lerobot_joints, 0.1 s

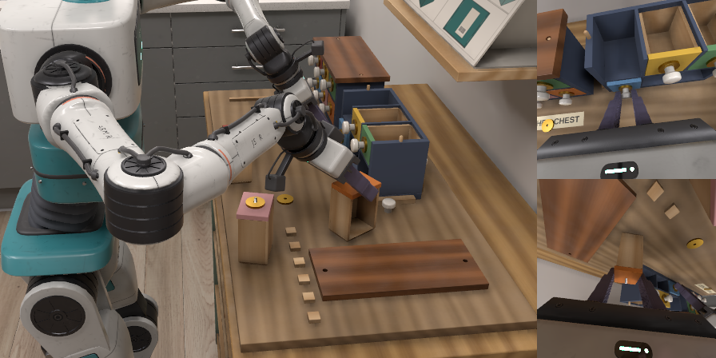R joints 92 72 -96 127 64 -48 35, 511 -205 113, 61 35 -71, -50 87 0, 51. L joints 93 29 -102 112 -127 79 -89, 533 86 60, 58 2 -82, 1 -100 -1, 24. Torso joints 389. Base. Camera 209 -1181 724, 13 85 -51, 99 -14 2
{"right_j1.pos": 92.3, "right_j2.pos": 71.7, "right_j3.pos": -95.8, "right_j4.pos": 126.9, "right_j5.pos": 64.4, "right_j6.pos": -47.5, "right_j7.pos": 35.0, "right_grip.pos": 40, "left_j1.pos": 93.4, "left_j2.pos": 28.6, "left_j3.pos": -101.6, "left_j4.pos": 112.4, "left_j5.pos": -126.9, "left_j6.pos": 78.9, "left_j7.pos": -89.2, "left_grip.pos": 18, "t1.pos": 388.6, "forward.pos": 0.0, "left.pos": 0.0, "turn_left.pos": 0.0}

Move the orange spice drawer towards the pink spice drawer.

{"right_j1.pos": 92.3, "right_j2.pos": 71.8, "right_j3.pos": -95.8, "right_j4.pos": 126.9, "right_j5.pos": 64.4, "right_j6.pos": -47.5, "right_j7.pos": 35.0, "right_grip.pos": 33, "left_j1.pos": 93.4, "left_j2.pos": 28.5, "left_j3.pos": -101.5, "left_j4.pos": 111.6, "left_j5.pos": -126.8, "left_j6.pos": 78.5, "left_j7.pos": -89.8, "left_grip.pos": 0, "t1.pos": 388.6, "forward.pos": -0.1, "left.pos": 0.0, "turn_left.pos": 0.0}
